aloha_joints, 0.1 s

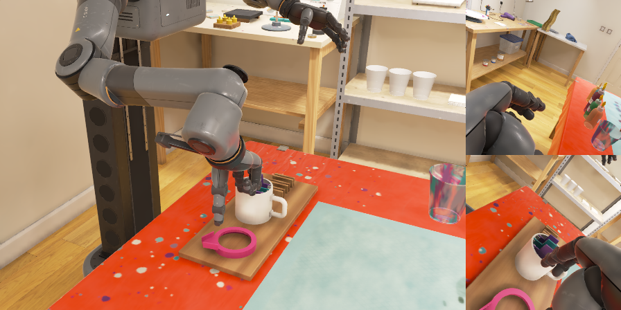R joints 22 54 -2 72 91 -101 -91, 508 -457 110, 1 2 -100, 0 100 2, 96, tips 17 -10 122, 29 104 124, 6 104 125, -13 40 67. L joints 8 65 -12 143 -152 62 -62, 482 107 283, 47 -69 -56, -81 -58 4, 96, tips 17 13 122, 29 -106 123, 6 -107 125, -18 -107 121. Torso joints 648. Base. Camera 853 -1152 587, -40 80 -44, 89 45 1
[0.134, 1.133, -0.205, 2.501, -2.656, 1.087, -1.079, 1.00, 0.017, 0.013, 0.122, 0.029, -0.106, 0.123, 0.006, -0.107, 0.125, -0.018, -0.107, 0.121, 0.378, 0.950, -0.033, 1.251, 1.587, -1.760, -1.588, 1.00, 0.017, -0.010, 0.122, 0.029, 0.104, 0.124, 0.006, 0.104, 0.125, -0.013, 0.040, 0.067, 0.648, 0.000, 0.000, 0.000]

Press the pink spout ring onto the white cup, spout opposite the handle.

[0.134, 1.132, -0.206, 2.500, -2.656, 1.087, -1.079, 1.00, 0.017, 0.013, 0.122, 0.029, -0.106, 0.124, 0.006, -0.107, 0.125, -0.018, -0.107, 0.121, 0.374, 0.950, -0.033, 1.257, 1.585, -1.757, -1.587, 1.00, 0.017, -0.011, 0.122, 0.029, 0.104, 0.124, 0.006, 0.104, 0.125, -0.013, 0.040, 0.066, 0.648, 0.000, 0.000, 0.000]
